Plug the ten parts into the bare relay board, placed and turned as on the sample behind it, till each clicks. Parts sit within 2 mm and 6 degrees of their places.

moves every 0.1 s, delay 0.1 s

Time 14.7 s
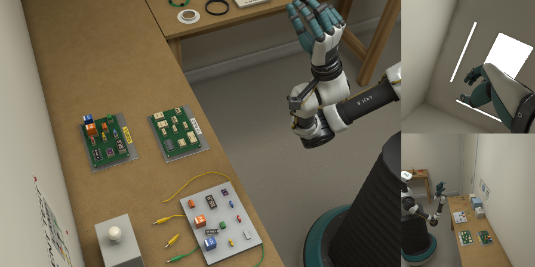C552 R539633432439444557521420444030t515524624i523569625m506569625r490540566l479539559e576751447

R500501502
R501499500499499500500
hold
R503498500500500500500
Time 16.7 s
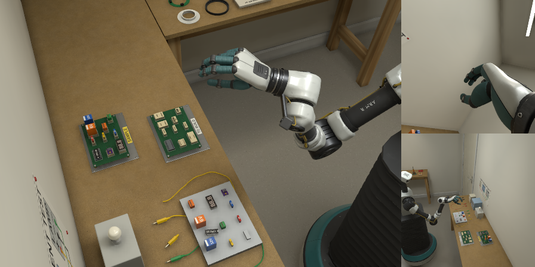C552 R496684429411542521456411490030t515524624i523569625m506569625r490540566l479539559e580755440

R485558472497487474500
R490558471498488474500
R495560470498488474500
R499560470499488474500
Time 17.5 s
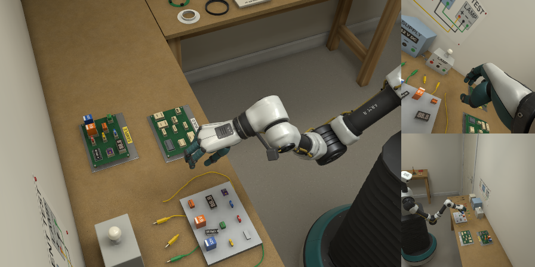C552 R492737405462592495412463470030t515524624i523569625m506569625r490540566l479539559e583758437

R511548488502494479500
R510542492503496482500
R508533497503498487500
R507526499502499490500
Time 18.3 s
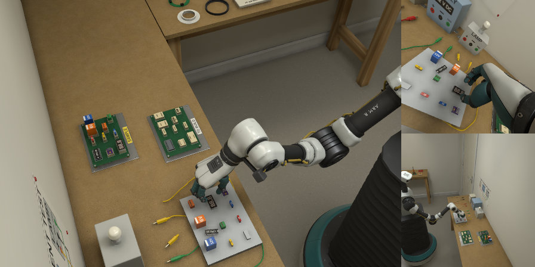C552 R499765401500600500408500461030t515524624i523569625m506569625r490540566l479539559e585759435

R501499500
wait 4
R502496499
hold
hold
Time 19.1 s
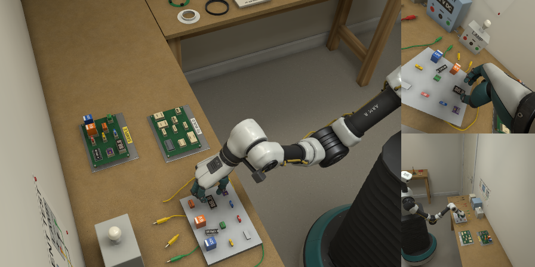C552 R499766401500600500408500462030t515524624i523569625m506569625r490540566l479539559e585759435

R502498500
hold
hold
R501503500
R501509500
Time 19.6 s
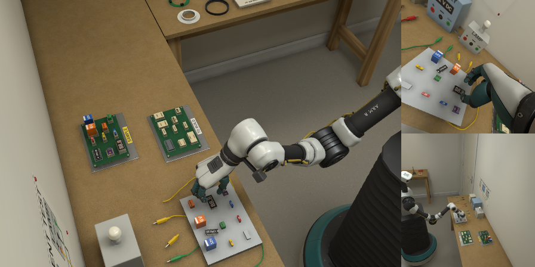C552 R500765401500600500408500462030t515524624i523569625m506569625r490540566l479539559e585759435

R501514500
R500516499
R501515499
R501513500
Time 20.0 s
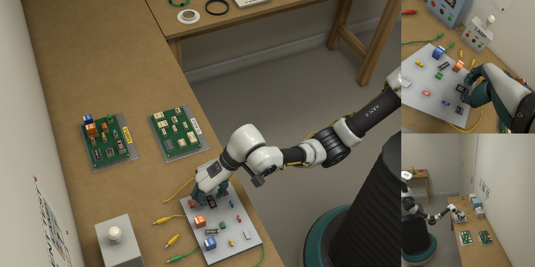C552 R499772401500600500408500462030t515524624i523569625m506569625r490540566l479539559e586760436

R501508500
R501504500
hold
hold
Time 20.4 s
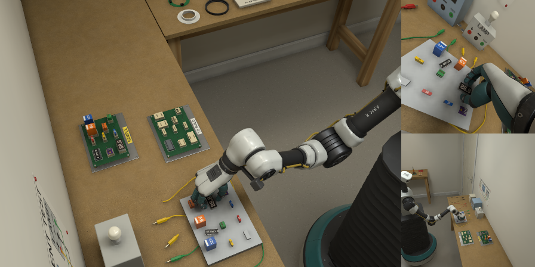C552 R499776401500600500408500462030t515524624i523569625m506569625r490540566l479539559e588762437

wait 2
Rt500504500i500496500m500496500
Rt500505500i500495500m500495500
R501500499t500505500i500495500m500495500
Rt500505500i500495500m500495500
Rt500505500i500495500m500495500
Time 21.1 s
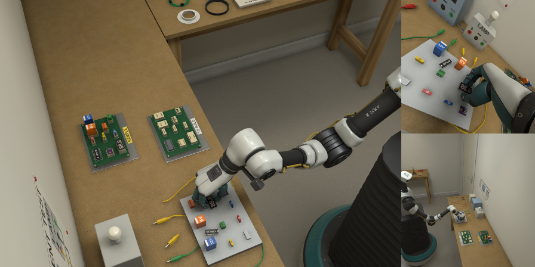C552 R499775401500600500408500462022t515527625i523565625m506565625r490540566l479539559e588762437

Rt500506500i500495500m500495500
Rt500504500i500499500m500500499
Rt500507498i500497499m500497498r500500499
Rt501512496i499495498m500495497r500500497l500500498
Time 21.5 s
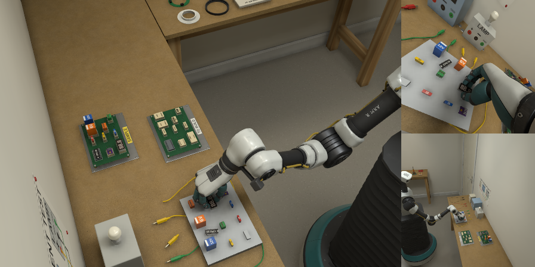C552 R499775401500600500408500462018t515529625i524561626m506562626r490540566l479539559e588761437

Rt501516494i499492497m500492497
Rt501515495r500500497l501500497
R501498500r500500497
R502495500r500500497l501501498
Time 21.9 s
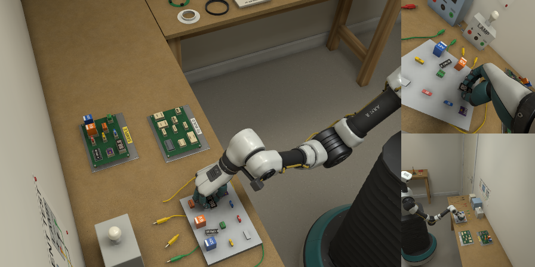C552 R499776401500600500408500462015t515531624i524561625m507561625r490540563l479539557e588761437

R502488500t502515496r500500497l500500498
R501480500
R499473510r500501497l500500498
R496471523
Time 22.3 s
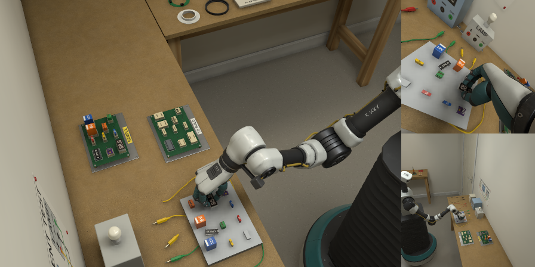C552 R499772401500600500408500462015t515531624i524561625m507561625r490540560l479539554e587761436

R492475537l500501498
R489483547r499501498
R488491553
R489494554500501500500r500501499l500501499
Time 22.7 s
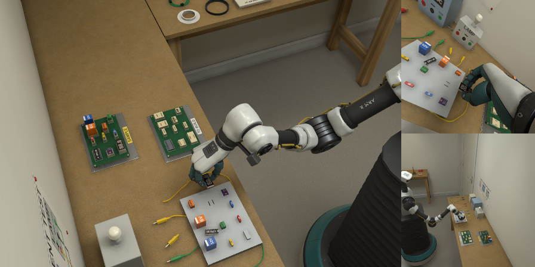C552 R496763414500600500408500462015t515531624i524561625m507561625r490541557l479540552e581757449

R489496553
R488498553r500502499l500501499
R488501553500501500500
R489503553
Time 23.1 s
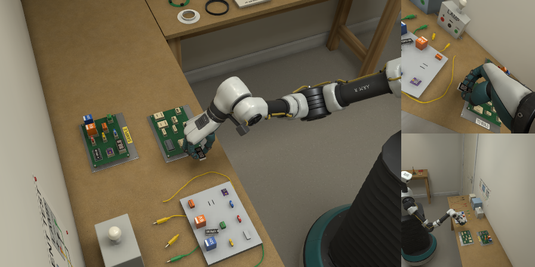C552 R491762437500600500407500463015t515531624i524561625m507561625r490542556l478542551e579750473

R490508546
R492512539
R496516524
R499516510
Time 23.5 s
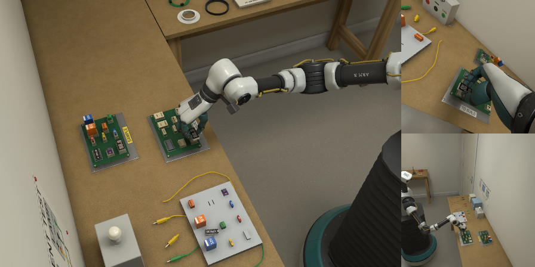C552 R486766456501600500407500463015t515531624i524561625m507561625r490543556l478542551e581742491

R501511501
hold
hold
hold
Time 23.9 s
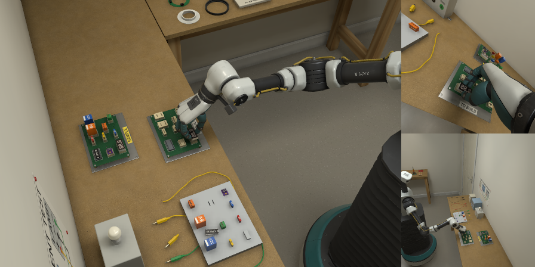C552 R485771459500600500407500463015t515531624i524561625m507561625r490543556l478542551e582742492

R501498499501501501500
R500499498
R500500498501501501500
R500500499
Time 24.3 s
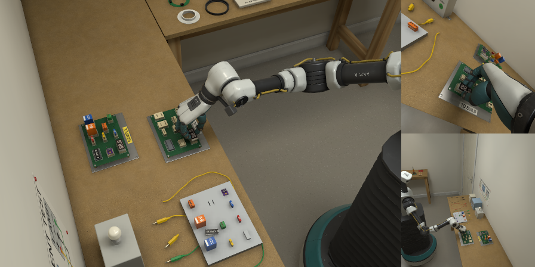C552 R485771459500600501407500464015t515531624i524561625m507561625r490543556l478542551e582743491

R501500500
R502501500
R502501500
R501501499
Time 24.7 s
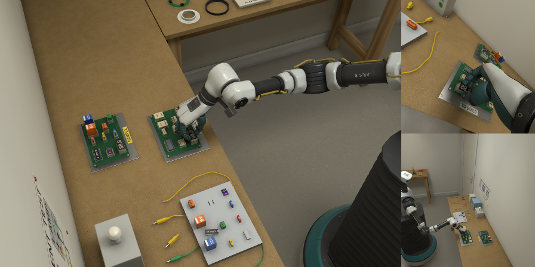C552 R485772459499600501406500465015t515531624i524561625m507561625r490543556l478542551e582744491

R501502499
R502502499
R502502500
R502503500500500499500
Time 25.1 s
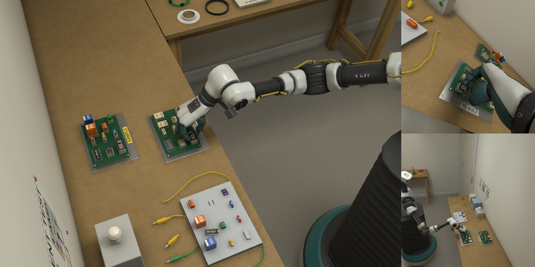C552 R485773458499600501406499465015t515531624i524561625m507561625r490543556l478542551e583744490

hold
hold
R502505500t503519494i498491497m499492497
R502508500500500499500t504530488i497485495m499486494r500499501l501500501
R502510500t505536484i497482493m499484492r500500501
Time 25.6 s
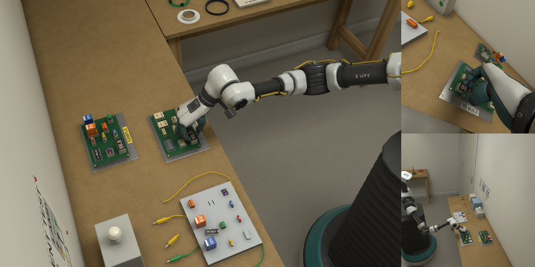C552 R485773458499600501406500465015t515531624i524560625m506561625r490543556l478542551e582744490

R502512500500500498500
R503514501m499484493r500500499l500500499
R503517500500500497500i497483493m498484492
R503519500
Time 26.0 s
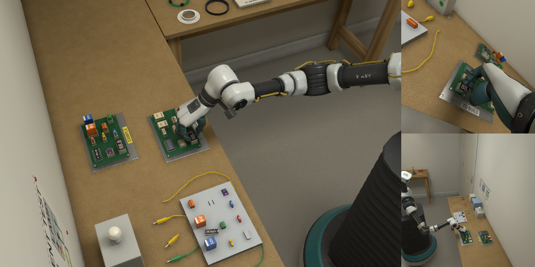C552 R485774458499600501407499464014t515532624i524560625m507560624r490543556l478542551e582744489

R503519500501500497500
R503515501
R503509500500500498500
R502504500500500499500
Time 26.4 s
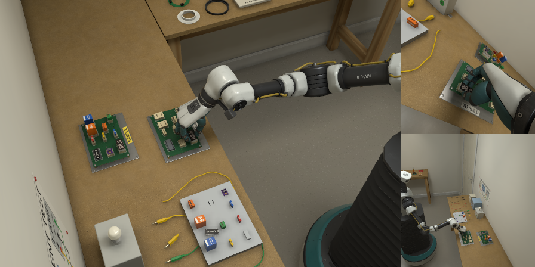C552 R485774458500600501407500464014t515531624i524560625m505560624r490543556l478542551e582745489

R502500500500500500500
R503499500
hold
hold
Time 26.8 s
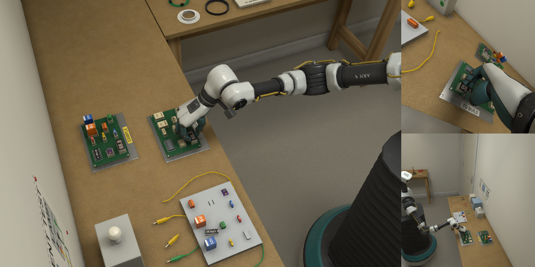C552 R485774458500600501407500464014t515531624i524560625m505560624r490543556l478542551e582744490

R502499500t503528489i498487495m501487495
Rt501510498i499496499m500496499
R502498500t500499500i500501500m499501500
Rt500497500i500503500m499503500
R502497500t500495500i500505500m499504500
R502495500t500495500i500505500m501506500r500500503l500498504
